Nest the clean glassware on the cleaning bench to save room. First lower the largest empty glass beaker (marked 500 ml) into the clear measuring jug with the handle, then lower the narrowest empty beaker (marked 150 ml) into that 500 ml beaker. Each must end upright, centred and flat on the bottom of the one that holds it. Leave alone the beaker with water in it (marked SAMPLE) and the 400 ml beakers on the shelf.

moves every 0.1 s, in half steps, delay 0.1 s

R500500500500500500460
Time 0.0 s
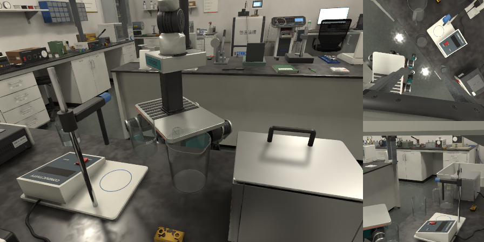C527 R436516434500600500413500451128e474422511

R504508496500502500460
R511520487498508500460
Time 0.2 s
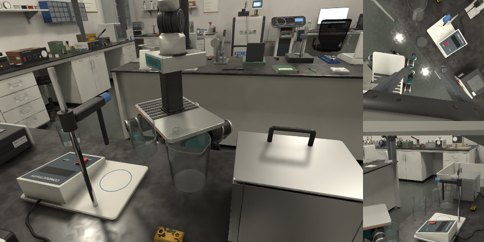C527 R436516434500600500413500451096e474422511

R525544475496516498460
R536566460492524498465
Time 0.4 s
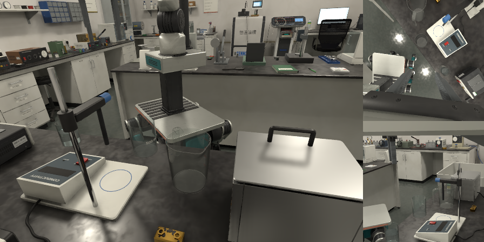C527 R437518433500600499411500454057e474422510

R548588450490530498500
R553600443490534498500
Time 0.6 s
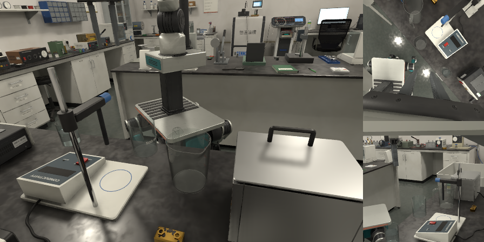C527 R441525429500600497408499460043e474423507

R557608439488536499500
R557610439488538499500
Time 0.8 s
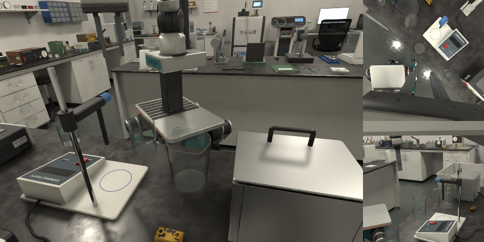C527 R445533425500600494405499469043e475425503

R557614439488538499500
R555614441486540499500
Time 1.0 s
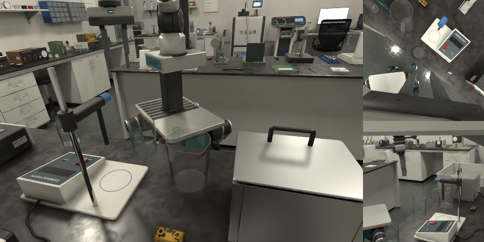C527 R450542420500600491402498480043e475427498

R553616441486540497500
R551616443486540497500
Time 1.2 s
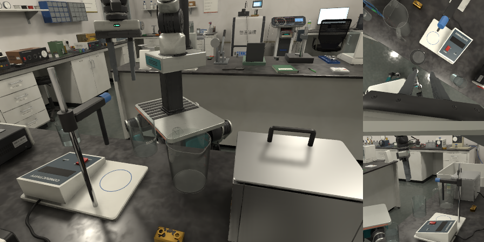C527 R455553414499599487400498493043e477430493

R547616448488538499500
R542614454488536499500
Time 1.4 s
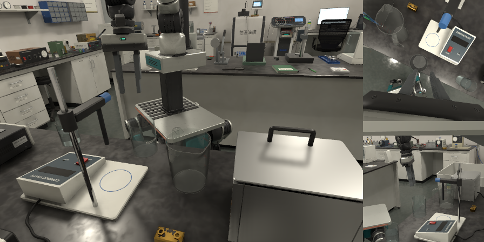C527 R458560411499599485400499501043e478434487

R532598464490530498500
R521578477490524498500
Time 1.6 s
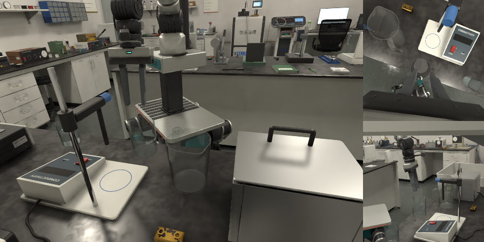C527 R461570407497598482401499512043e480438481

R511550487
R506528494496508500500
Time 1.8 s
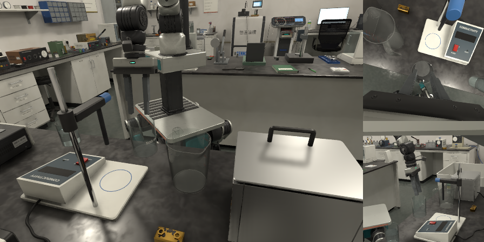C527 R462574406497598480401500516043e481440479

R502512498
hold
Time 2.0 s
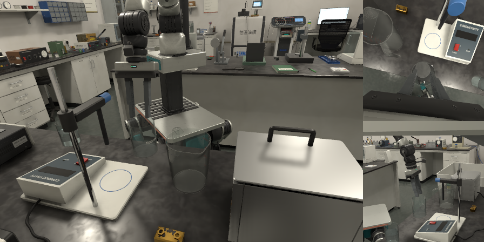C527 R462575406496598480401500517043e481441478

hold
hold
R500520502
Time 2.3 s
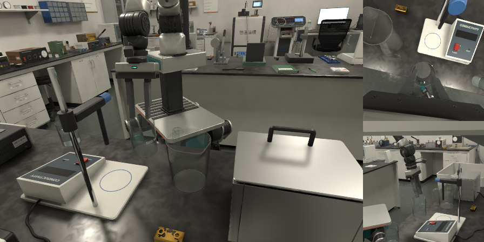C527 R462575406496598480402500517043e481441478

R500538502
R500552502
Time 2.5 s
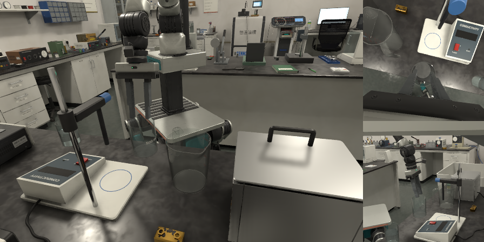C527 R462576406496598480401500517043e481442477

R498550500
R498534502
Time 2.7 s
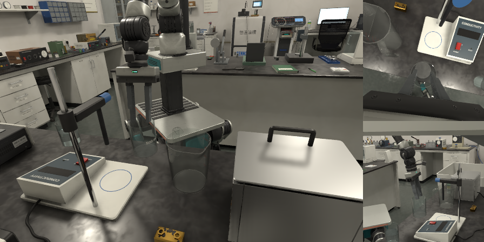C527 R462581406496598480401500517043e480444475

hold
R500508502
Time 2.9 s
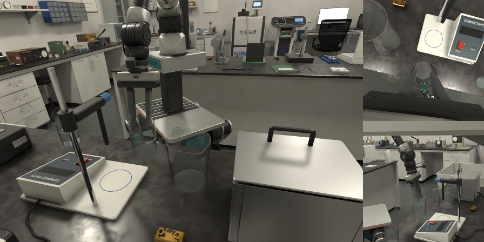C527 R462584406496598480401500517043e480445474

R500502500
hold
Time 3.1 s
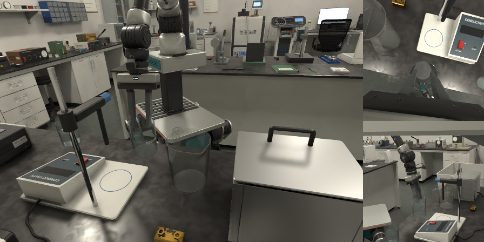C527 R462584406496598480401500517043e480446473

hold
R500498500500500500522
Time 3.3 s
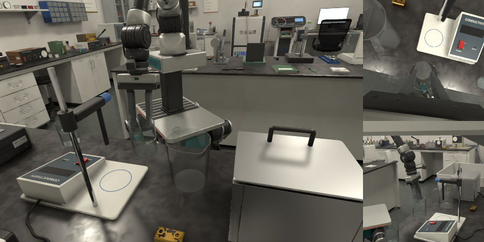C527 R462584406496598480401500517043e480446473

hold
hold
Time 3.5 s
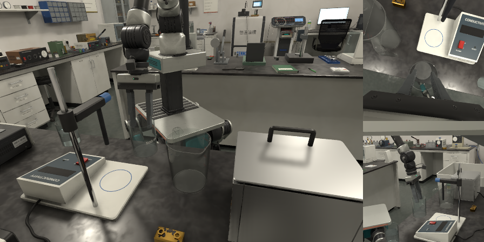C527 R462584406496598480401500517057e480446473

R500494500
R500480500
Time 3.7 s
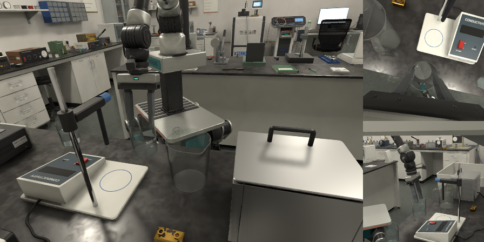C527 R462584406496598480401500517058e480445473

R500462500
R500432500500498500500
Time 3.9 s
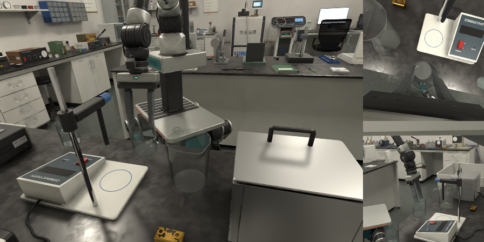C527 R462582406496598480401500517058e480444475

R502406498500496500500
R509382490500492500500
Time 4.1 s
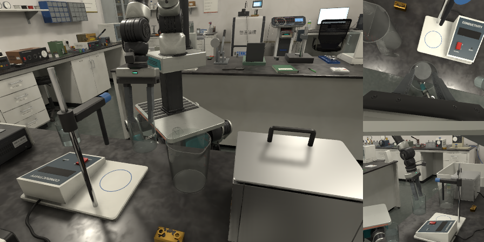C527 R462576406496598480401500516058e481441478

R521370479500490500500
R536372462500488500500
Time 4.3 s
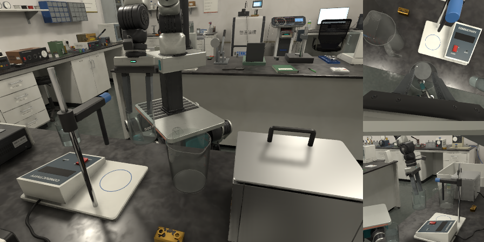C527 R463566405497598480401500514058e482437483

R551382445500486500500
R567398431500486500500
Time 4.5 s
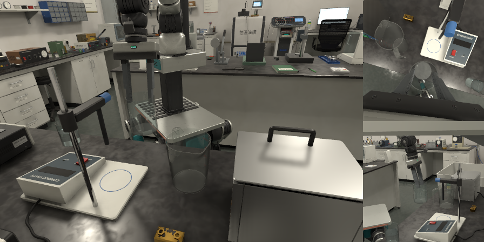C527 R467556401498598480401500510058e484435485

R580416418500486500500
R588432410500486500500
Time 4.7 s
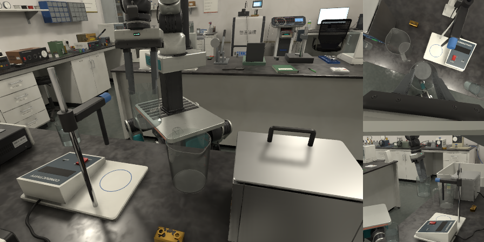C527 R473549395499598480400500507058e486435485

R593446403500486500500
R597460399498484500500
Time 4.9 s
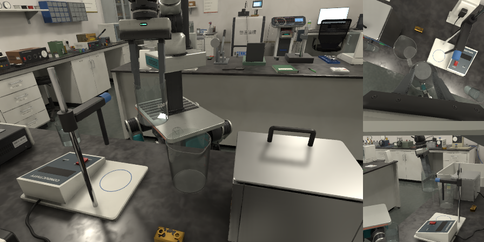C527 R480544388499598480400500503058e488437482

R599472397498484500500
R597486401498486500500
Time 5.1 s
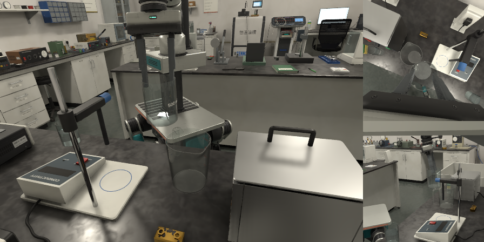C527 R487541380500598480400500498058e491442477

R592498407498486498500
R572510426498490498500
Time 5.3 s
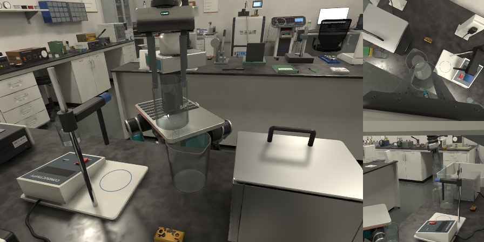C527 R495541372501598480400500495059e493448472

R551516447498492498500
R528514469
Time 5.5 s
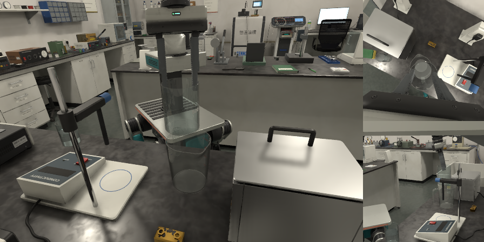C527 R500542367502598480400500492059e495453468

hold
hold
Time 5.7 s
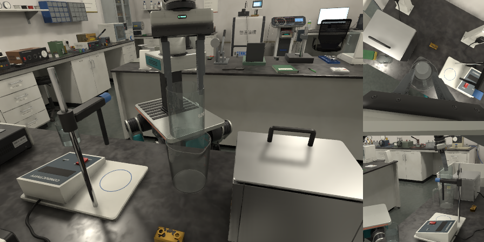C527 R501543366502598480400500491059e495455466

hold
hold
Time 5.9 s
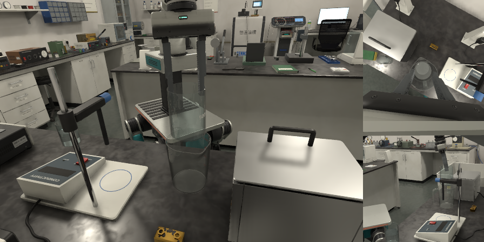C527 R501543365502598479400500491059e495455466

R500516502
R498534504
R498566504
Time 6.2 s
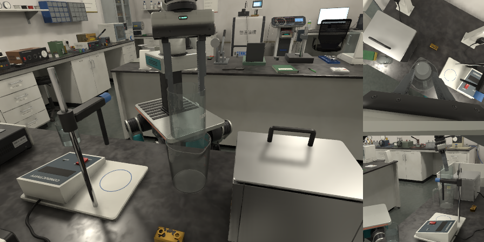C527 R501544366502598479400500491059e495455466

R498594504
R500618502
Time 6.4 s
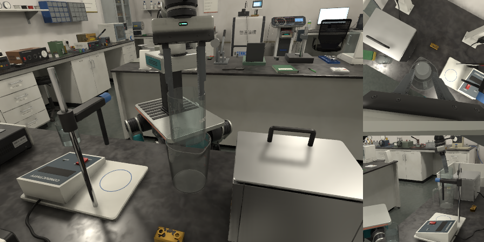C527 R501549366502598479400500491059e496457465

R500632502
R500628502
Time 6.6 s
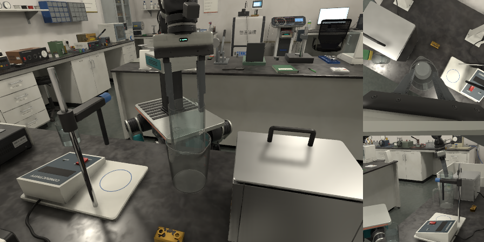C527 R501561366502598479400500491059e496460463

R500616502
R500594500
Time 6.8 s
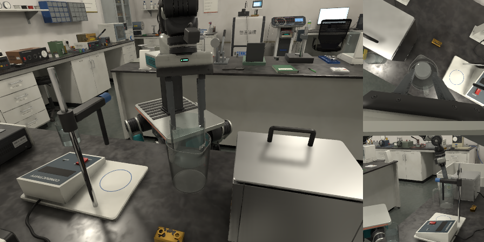C527 R501569366502598479400500491059e496464460

R500574500
R500556500
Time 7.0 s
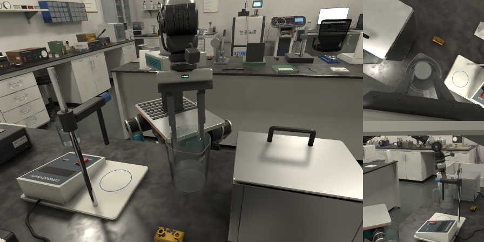C527 R501578366502598479400500491059e496468459

R500540500
R500524500
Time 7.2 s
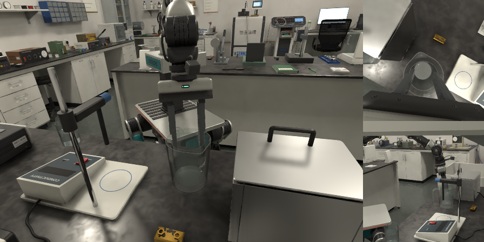C527 R501582366502598479400500491059e496470458

hold
hold
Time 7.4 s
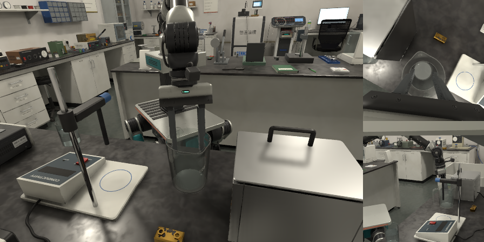C527 R501583366502598479400500491059e496470457

hold
hold
hold
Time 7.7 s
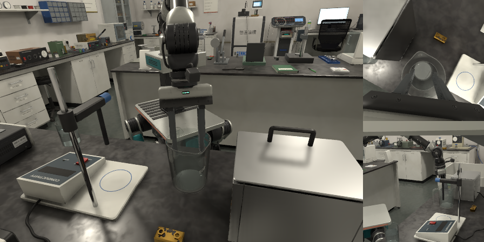C527 R501583366502598479400500491059e496470457

R500504502
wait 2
R500502502500500500490
R500502502502500500490
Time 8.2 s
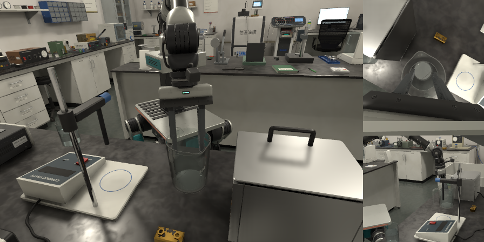C527 R501583366502598479400500491050e496470458

R500496500500500500490
R500488500500500500494
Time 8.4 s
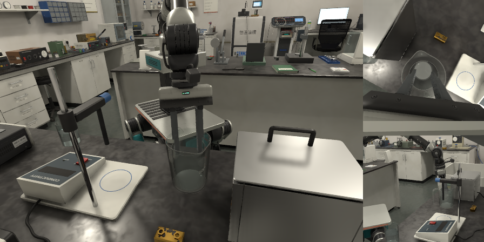C527 R501583366502598479400500491045e496470457

R500468500
R502446502500498500466
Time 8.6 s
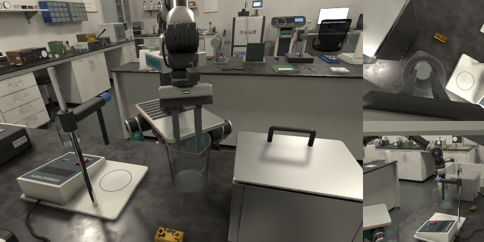C527 R501581366502598479400500491043e496469458

R522426505500496500500
R549418512498492500500
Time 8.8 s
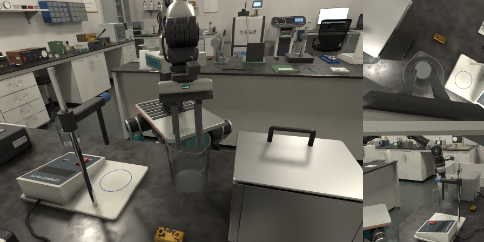C527 R502577366502598479400500490021e496466459

R587438522498486500500
R618464528496482498500
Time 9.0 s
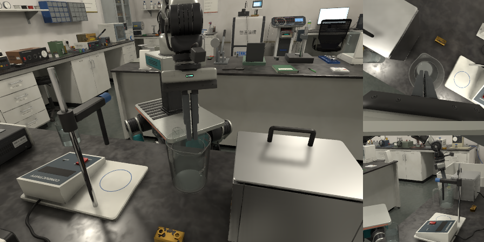C527 R507570368503598478401500488004e499462462

R640490527496480498500
R649504521494480498500
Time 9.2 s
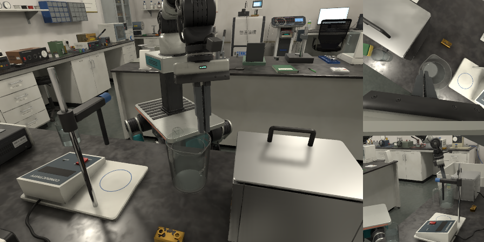C527 R517569370504597477402500482004e503460464

R653514512496478498500
R652520502494478498500
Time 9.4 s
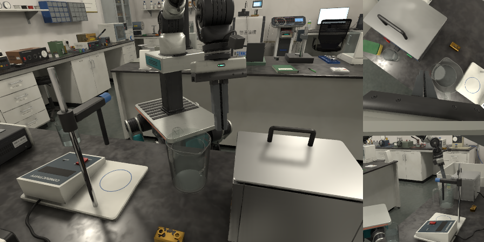C527 R529570371506597476403500477004e508461465

R650526489494478498500
R647532479494478498500
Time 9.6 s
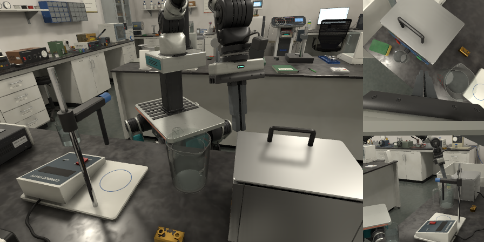C527 R541571371508597476404500471004e513465464

R641540471494480498500
R629546470496480498500
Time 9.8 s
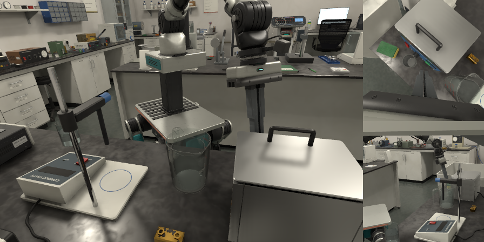C527 R552574369509596475406500465004e518471463

R601548475496484498500
R567544483496488498500
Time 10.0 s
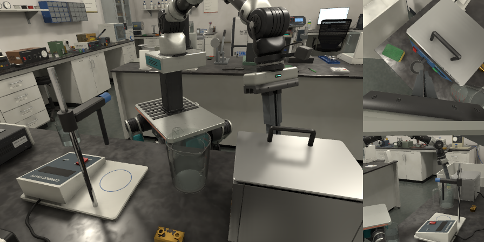C527 R562578367511596475408500461004e522480461

R535532488
hold
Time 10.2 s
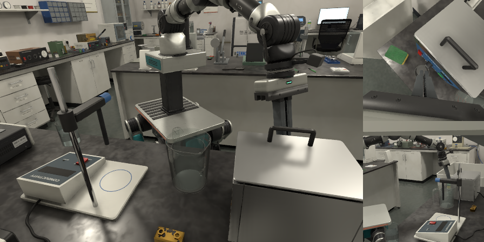C527 R566581366512596474409500459004e523485460

hold
hold
